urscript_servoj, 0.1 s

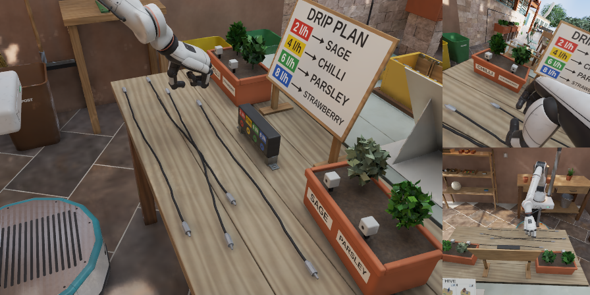R joints 22 31 99 45 34 -69, 704 -122 120, -2 24 -97, 100 0 -2, 13, tips 24 42 154, 24 91 156, 9 62 105, -14 57 94, -30 56 85. Torso joints 518. Base. Camera 381 -1177 683, 31 74 -59, 92 -38 0
servoj([0.3767, 0.5467, 1.7357, 0.7894, 0.5892, -1.2066])
rq_move(230)
set_thumb([0.024, 0.042, 0.154])
set_index([0.024, 0.091, 0.156])
set_middle([0.009, 0.062, 0.105])
set_ring([-0.014, 0.057, 0.094])
set_little([-0.030, 0.056, 0.085])
set_torso([0.518])
set_base([0.000, 0.000, 0.0000])

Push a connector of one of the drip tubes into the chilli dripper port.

servoj([0.3279, 0.6510, 1.6717, 0.9174, 0.5217, -1.2555])
rq_move(240)
set_thumb([0.024, 0.047, 0.152])
set_index([0.025, 0.083, 0.153])
set_middle([0.009, 0.062, 0.102])
set_ring([-0.014, 0.058, 0.090])
set_little([-0.030, 0.056, 0.082])
set_base([0.000, 0.000, -0.0003])
